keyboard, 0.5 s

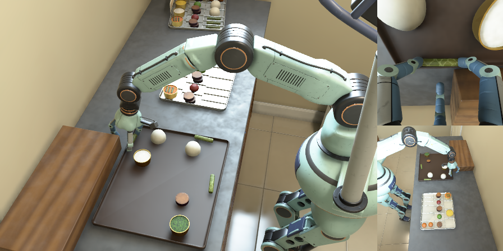R -226 1042 918, -16 99 5, -72 -9 -69, 66, tips 0 -43 146, 36 23 147, -32 19 146. Base. Camera 1067, -1 73 68, 100 1 0

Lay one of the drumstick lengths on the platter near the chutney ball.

> d2 r23 w2 x16 index -1 -1 -1
